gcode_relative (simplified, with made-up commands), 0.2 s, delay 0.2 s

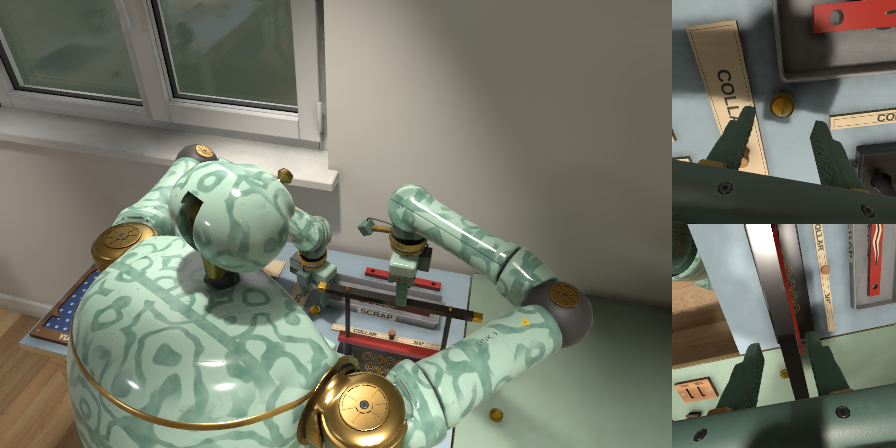R 428 -82 278, 0 -1 -100, 92 38 0, 40. L 454 182 65, 0 0 -100, 5 -100 0, 53. Base. Camera -201 -424 1032, 60 49 -64, 62 -78 -1

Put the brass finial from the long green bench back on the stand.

T1 G91 G1 X8.0 Y-44.7 Z-0.1 A-0.1 B0.1 C-1.7 S48.0
